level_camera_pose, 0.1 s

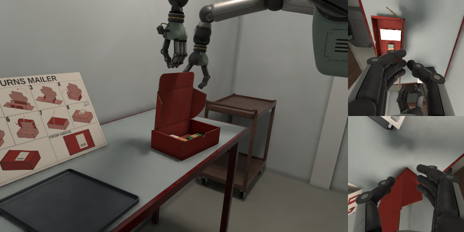R 107 189 1214, -8 99 -9, 99 9 7, 43, tips 0 -31 145, 23 29 147, 0 29 147, -23 29 147. L -3 84 1016, -4 100 4, -76 -6 64, 0, tips 0 11 145, 23 -9 146, 0 -7 147, -23 -6 147. Base. Camera 407, 2 28 96, 100 -6 0
R527547553492599491599509507043t500500500i500500500m500500500r500500500 L499521504496600504424494564000t500500500i500500500m500500500r500500500 B500500500

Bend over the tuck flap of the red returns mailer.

Rt500501500i500501500 Lt500496501i500504501m500502500r500502500
